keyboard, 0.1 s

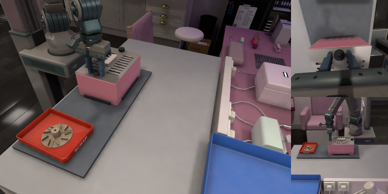R -163 397 593, 0 100 0, -94 0 34, 37. Base. Camera 1399, 3 65 76, 100 -5 0

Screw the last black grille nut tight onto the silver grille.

> q11
